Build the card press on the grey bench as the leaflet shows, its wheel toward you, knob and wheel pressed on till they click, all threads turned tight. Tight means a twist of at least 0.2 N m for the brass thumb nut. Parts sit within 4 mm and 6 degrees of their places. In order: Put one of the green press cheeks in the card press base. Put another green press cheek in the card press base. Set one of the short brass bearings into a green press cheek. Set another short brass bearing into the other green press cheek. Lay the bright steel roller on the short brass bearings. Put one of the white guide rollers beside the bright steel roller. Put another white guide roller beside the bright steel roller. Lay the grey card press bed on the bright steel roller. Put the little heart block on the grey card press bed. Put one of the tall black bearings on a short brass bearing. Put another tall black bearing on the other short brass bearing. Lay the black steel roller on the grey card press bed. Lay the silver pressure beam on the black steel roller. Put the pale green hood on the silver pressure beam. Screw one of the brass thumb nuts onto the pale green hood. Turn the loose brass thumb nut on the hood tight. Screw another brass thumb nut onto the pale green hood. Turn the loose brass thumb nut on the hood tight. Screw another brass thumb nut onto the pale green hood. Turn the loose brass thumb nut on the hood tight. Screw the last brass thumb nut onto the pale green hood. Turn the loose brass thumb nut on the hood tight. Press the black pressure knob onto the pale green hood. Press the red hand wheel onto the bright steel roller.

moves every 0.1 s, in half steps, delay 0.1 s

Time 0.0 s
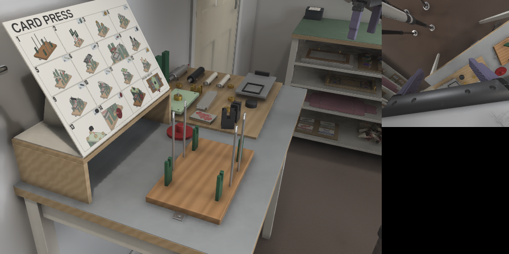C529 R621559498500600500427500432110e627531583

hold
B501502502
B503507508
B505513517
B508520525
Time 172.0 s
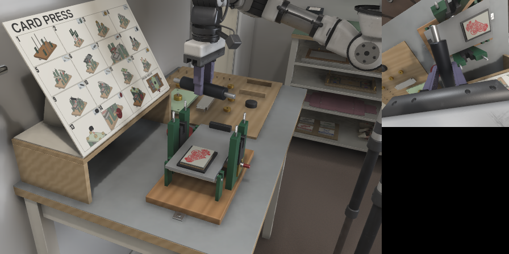C529 R513585448501600501450501414032e547542529

R513518424498480499500
R508538452498488499500
R503548478500494500500
R502550494
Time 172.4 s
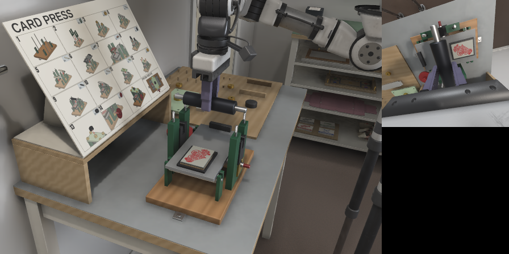C529 R515591435501600500461500408032e544545520

R503544499
R500526500
hold
hold
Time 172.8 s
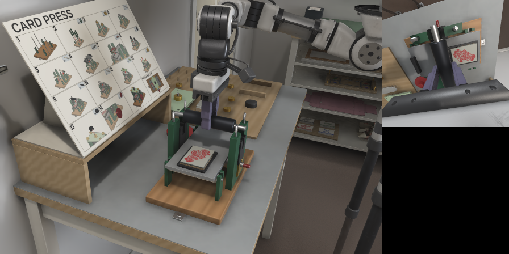C529 R515599434501600500462501408032e543549521

hold
R502494501
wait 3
R500500500
R499506502
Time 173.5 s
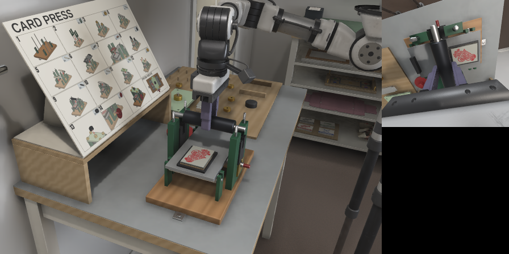C529 R515599434501600500461500408032e543549521

R500510500
R500508500
hold
R500498500
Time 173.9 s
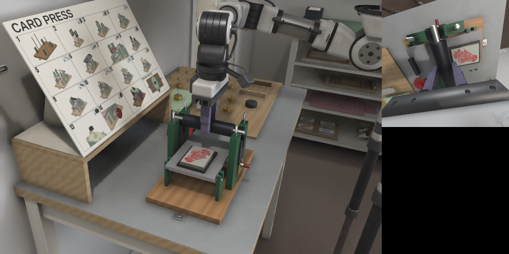C529 R515602434501600500461501408032e543550521

hold
hold
R502514501
R502532501
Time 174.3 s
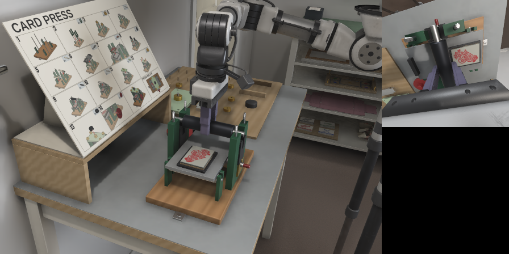C529 R515602434501600500461500408032e543551521

R500536500
R500524500
R502510501
hold
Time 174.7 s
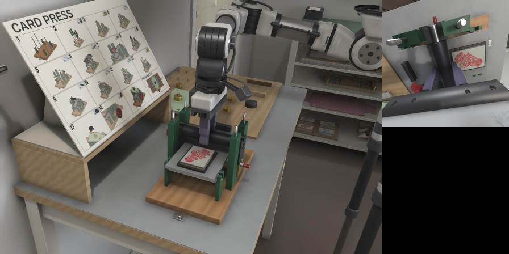C529 R515610434501600500461501408032e542554521

hold
hold
R500500500500500500514
hold
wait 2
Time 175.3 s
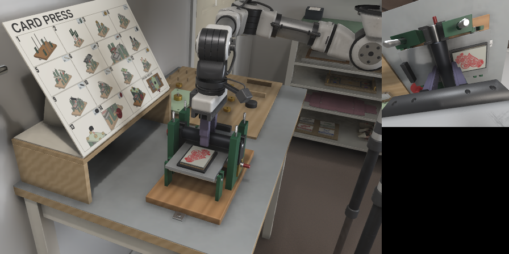C529 R515610434501600500461500408041e542554521

hold
hold
R500490500
R500470500
R502448513499504502500
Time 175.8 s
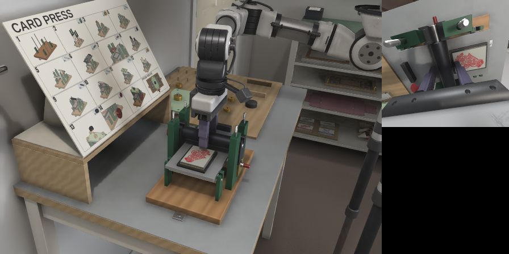C529 R515608434501600500461500408046e542553521

R502432537500514500500
R502444562500524500500
R504480582498534499500
R504512592500538500500
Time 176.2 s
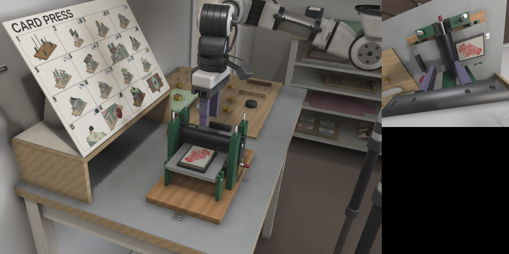C529 R515597443500600500450500413046e547547531

R503524596501538498500
R505526597501538498500
R505528597501540498500
R505528597500540500500
